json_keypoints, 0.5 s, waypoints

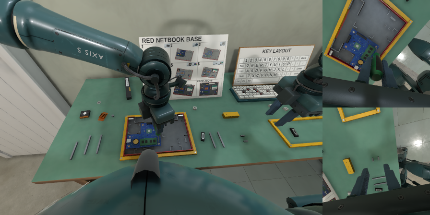R 325 -393 975, 0 0 -100, -100 0 0, 34. L 336 -14 956, 0 0 -100, -93 -36 0, 22. Base. Head -5 48. Camera 108 -7 1298, 67 -6 -74, -9 -100 0
{"right": {"points": [324.5, -392.9, 1095.0, 352.0, -392.8, 975.1, 297.8, -393.0, 974.9]}, "left": {"points": [336.2, -13.9, 1076.2, 316.7, -21.9, 956.2, 356.1, -6.6, 956.3]}, "base": [0.0, 0.0, 0.000], "head": [-0.085, 0.837]}

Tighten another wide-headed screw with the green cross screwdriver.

{"right": {"points": [324.3, -393.0, 1095.0, 351.8, -392.9, 975.1, 297.7, -393.1, 974.9]}, "left": {"points": [334.9, -16.1, 1076.0, 335.2, -26.1, 956.0, 335.3, -6.1, 956.0]}, "base": [-0.1, 0.0, 0.000]}
